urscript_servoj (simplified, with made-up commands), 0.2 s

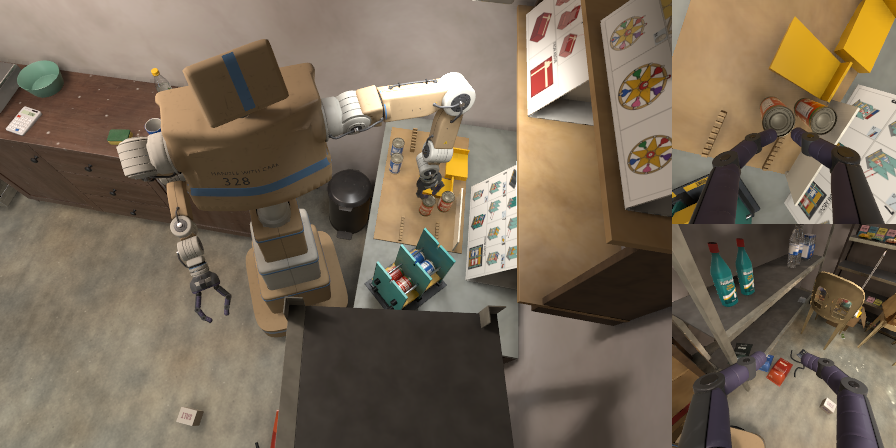R joints -35 0 2 112 -9 -19 85, 333 -250 990, 85 11 -52, 17 -98 6, 40, tips 0 -29 146, 0 28 147. L joints -9 96 -67 110 -17 -28 12, 72 591 965, -1 24 -97, -9 97 25, 15, tips 0 16 146, 0 -16 147. Torso joints 741. Base. Camera 734 63 2306, -42 10 -90, 25 97 -1
right: servoj([-0.6030, -0.0003, 0.0314, 1.9521, -0.1538, -0.3246, 1.4850])
right: rq_move(175)
right: set_thumb([0.000, -0.029, 0.146])
right: set_index([0.000, 0.028, 0.147])
left: servoj([-0.1594, 1.6698, -1.1608, 1.9250, -0.2999, -0.4912, 0.2103])
left: rq_move(225)
left: set_thumb([0.000, 0.016, 0.146])
left: set_index([0.000, -0.016, 0.147])
set_torso([0.741])
set_base([0.000, 0.000, 0.0000])

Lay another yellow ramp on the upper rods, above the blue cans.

right: rq_move(174)
right: set_thumb([0.000, -0.028, 0.146])
right: set_index([0.000, 0.028, 0.146])
left: servoj([-0.1968, 1.6987, -1.1950, 1.8403, -0.2351, -0.3850, 0.0204])
left: set_thumb([0.000, 0.015, 0.146])
